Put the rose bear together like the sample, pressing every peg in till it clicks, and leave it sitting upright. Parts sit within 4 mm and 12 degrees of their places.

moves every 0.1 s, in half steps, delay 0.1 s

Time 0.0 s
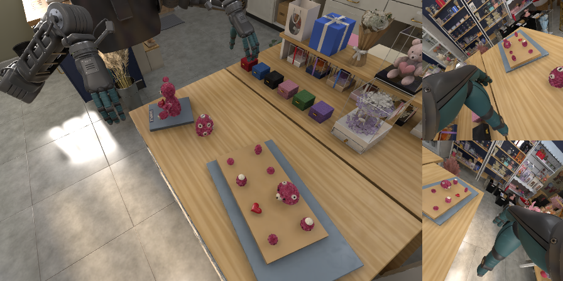C551 R424598366501600499539499408096t515488623i521606624m504606625r487607622e336597398 L519618451499600499445500584096t515512623i521394624m504394625r487393622e524610552

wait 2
Ri501500500r500489501
Ri502500500m501500500r500458494
Rm502500500r502436467
Rm502500500r503447447
Ri501500500r502475456
Rr501495477
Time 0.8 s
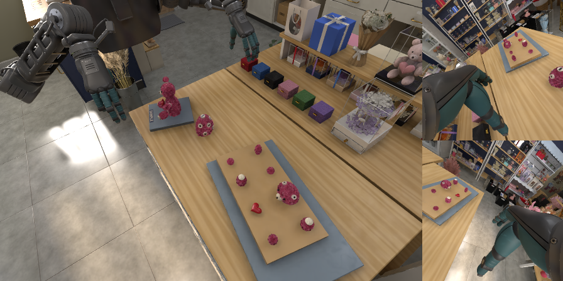C551 R424598366501600499539499408096t515488623i523606624m506606625r490540582e336597398 L519618451499600499445500584096t515512623i521394624m504394625r487393622e524610552

Rr500499493
Rr500500495
R500496500r500501496 L500496500
R500488500e500488500 L500488500e500488500
R500474500e500474500 L500474500e500474500
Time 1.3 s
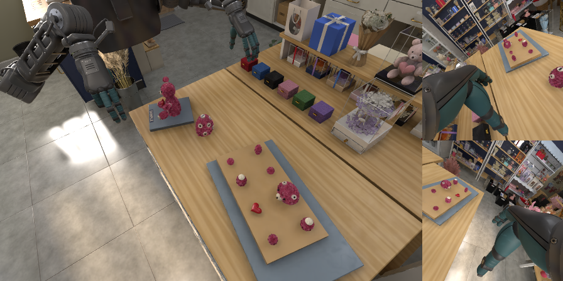C551 R424597366501600499539499408096t515488623i524605624m506606625r490540567e336597398 L519617451499600499445500584096t515512623i521394624m504394625r487393622e524610552

R500462500e500462500 L500462500e500460500
R500452500e502456501 L500452500e501456498
R500446500e503450499 L500446500e500454496
R500446500e503450499 L500448500e500452496
R500452500e500452500 L500454500e500454500
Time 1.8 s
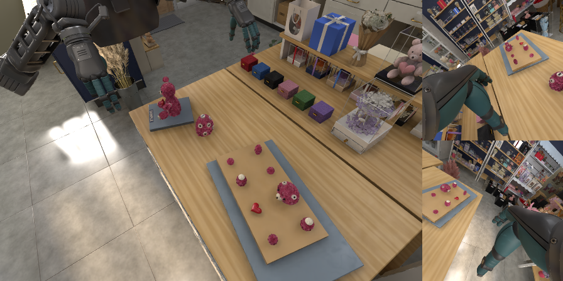C551 R424586366501600499539499408096t515488623i524605624m506606625r490540566e337585398 L519606451499600499445500584096t515512623i521394624m504394625r487393622e524598551

R500456500e500456500 L500456500e500454500
R500456500e500456500 L500456500e500456500
R500456500e500456500 L500456500e500456500
R500456500e500456500 L500456500e500456500
R500456500e500456500 L500456500e500456500
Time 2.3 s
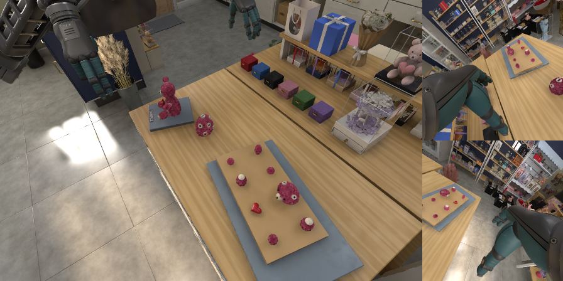C551 R424575366501600499539499408096t515488623i524605624m506606625r490540566e337576398 L519595451499600499445500584096t515512623i521394624m504394625r487393622e524589551

R500456500e500456500 L500456500e500456500
R500458500e500456500 L500458500e499456502
R500456500e500454500 L500456500e500454500
R500458500e500456500 L500458500e500456500
R500458500e500458500 L500458500e500458500
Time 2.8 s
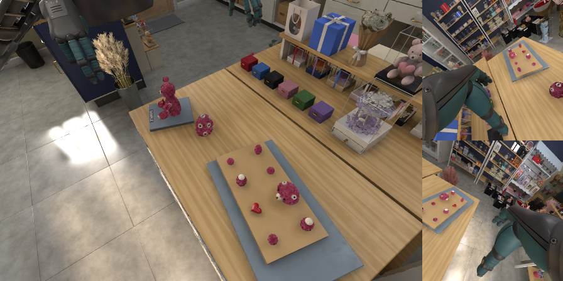C551 R424564366501600499539499408096t515488623i524605624m506606625r490540566e337565398 L519584451499600499445500584096t515512623i521394624m504394625r487393622e524578551

R500460500e500460500 L500460500e499458502
R500466500e497460501 L500466500e499458506
R500480500e496472500 L500480500e499470506
R500494500
L500498500
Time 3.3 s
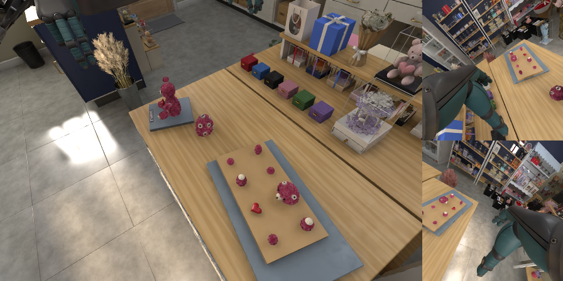C551 R424555366501600499539499408096t515488623i524605624m506606625r490540566e336555398 L519575451499600499445500584096t515512623i521394624m504394625r487393622e524567552

R500498500
hold
L500500500
B501500498
B509500491
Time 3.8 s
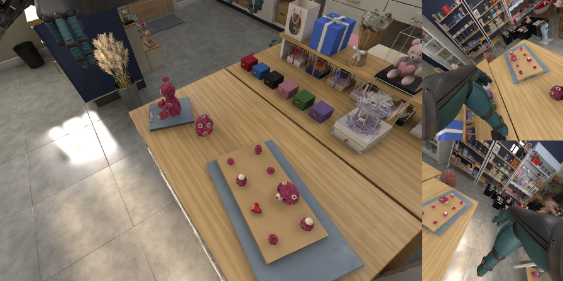C551 R424555366501600499539499408096t515488623i524605624m506606625r490540566e336555398 L519575451499600499445500584096t515512623i521394624m504394625r487393622e524568552

B521500478
B536501463
B548502451
B557503441
B563506435
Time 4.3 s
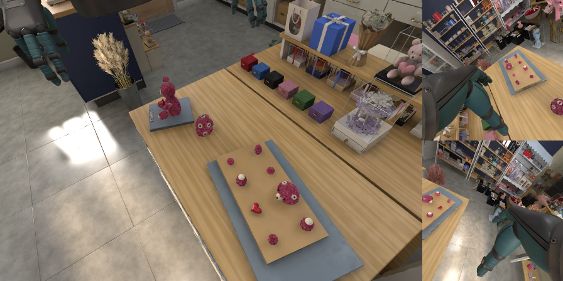C551 R414555350501600499528499404096t515488623i524605624m506606625r490540566e332555393 L518575424499600500455500589096t515512623i521394624m504394625r487393622e533568528

B566510432
B565513432
B560514436
B552515443
B541515454
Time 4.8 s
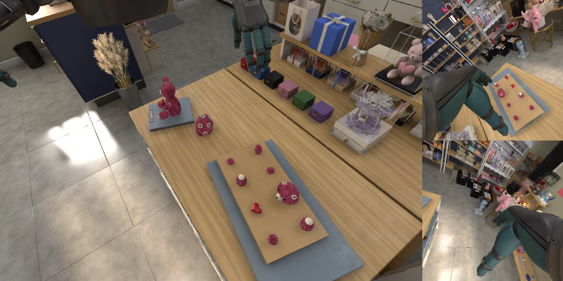C551 R393555320500600499503499400096t515488623i524605624m506606625r490540566e323555382 L512575365499600500479500598096t515512623i521394624m504394625r487393622e553568457

B529512466
B514505481
hold
hold
hold
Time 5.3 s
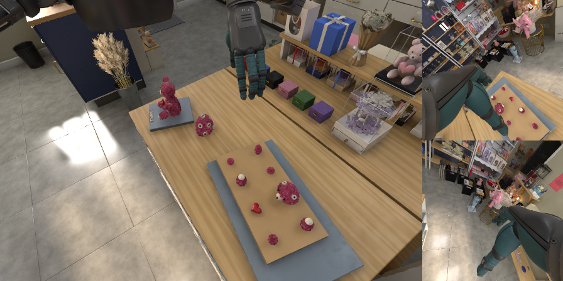C551 R387555315500600499496499400096t515488623i524605624m506606625r490540566e321555381 L509575353499600500485500599096t515512623i521394624m504394625r487393622e555568442

hold
hold
hold
hold
hold
